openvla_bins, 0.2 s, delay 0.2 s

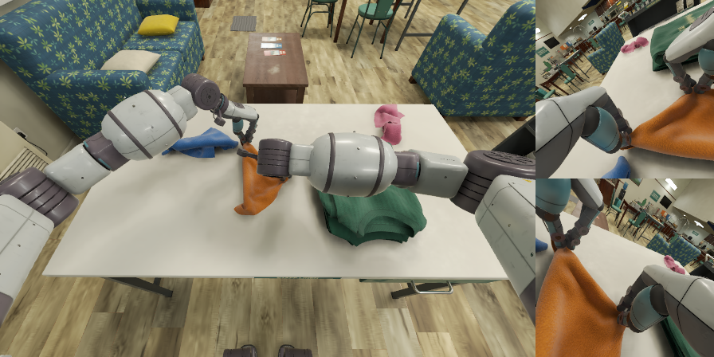R 60 -16 745, 1 55 83, 51 -72 47, 0, tips 21 45 154, 31 64 155, 6 66 155. L -78 -152 798, 0 58 82, -82 46 -32, 0, tips 20 -47 153, 30 -62 155, 6 -61 154. Base. Head 0 55. Camera 1423, 0 -57 -82

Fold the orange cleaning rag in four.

127 122 120 128 128 128 1 128 128 128 128 128 128 128 128 128 128 128 128 128 128 128 0 128 128 128 128 128 128 128 128 128 128 128 128 128 128
